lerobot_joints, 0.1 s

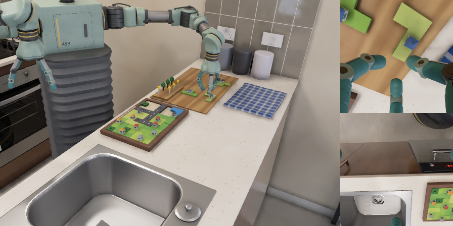R joints 100 47 -78 115 -123 132 113, 424 -222 234, 0 0 -100, 0 100 0, 142, tips 0 -82 147, 71 41 147, -71 41 147. L joints 97 73 -105 88 -117 98 76, 453 518 71, 0 -1 -100, -2 100 -1, 32, tips 0 24 146, 21 -12 147, -20 -12 147. Torso joints 415. Base. Camera 1512 -333 694, -74 45 -49, 50 87 5
{"right_j1.pos": 100.5, "right_j2.pos": 47.4, "right_j3.pos": -78.1, "right_j4.pos": 115.4, "right_j5.pos": -122.9, "right_j6.pos": 131.6, "right_j7.pos": 112.5, "right_grip.pos": 100, "right_thumb_x.pos": 0.0, "right_thumb_y.pos": -81.8, "right_thumb_z.pos": 146.7, "right_index_x.pos": 70.7, "right_index_y.pos": 40.8, "right_index_z.pos": 146.7, "right_middle_x.pos": -70.7, "right_middle_y.pos": 40.8, "right_middle_z.pos": 146.7, "left_j1.pos": 96.9, "left_j2.pos": 73.1, "left_j3.pos": -104.8, "left_j4.pos": 87.8, "left_j5.pos": -117.2, "left_j6.pos": 97.7, "left_j7.pos": 75.9, "left_grip.pos": 22, "left_thumb_x.pos": 0.0, "left_thumb_y.pos": 24.1, "left_thumb_z.pos": 146.3, "left_index_x.pos": 21.0, "left_index_y.pos": -11.9, "left_index_z.pos": 146.8, "left_middle_x.pos": -20.5, "left_middle_y.pos": -11.8, "left_middle_z.pos": 146.6, "t1.pos": 415.5, "forward.pos": 0.0, "left.pos": 0.0, "turn_left.pos": 0.0}

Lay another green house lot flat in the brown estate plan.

{"right_j1.pos": 100.5, "right_j2.pos": 47.5, "right_j3.pos": -78.2, "right_j4.pos": 115.3, "right_j5.pos": -122.9, "right_j6.pos": 131.6, "right_j7.pos": 112.5, "right_grip.pos": 100, "right_thumb_x.pos": 0.0, "right_thumb_y.pos": -81.8, "right_thumb_z.pos": 146.7, "right_index_x.pos": 70.7, "right_index_y.pos": 40.8, "right_index_z.pos": 146.8, "right_middle_x.pos": -70.7, "right_middle_y.pos": 40.8, "right_middle_z.pos": 146.8, "left_j1.pos": 95.1, "left_j2.pos": 74.7, "left_j3.pos": -105.0, "left_j4.pos": 84.8, "left_j5.pos": -116.5, "left_j6.pos": 95.7, "left_j7.pos": 72.5, "left_grip.pos": 23, "left_thumb_x.pos": 0.0, "left_thumb_y.pos": 24.8, "left_thumb_z.pos": 147.1, "left_index_x.pos": 21.2, "left_index_y.pos": -11.9, "left_index_z.pos": 146.7, "left_middle_x.pos": -20.7, "left_middle_y.pos": -11.8, "left_middle_z.pos": 146.7, "t1.pos": 415.5, "forward.pos": 0.0, "left.pos": 0.1, "turn_left.pos": 0.0}
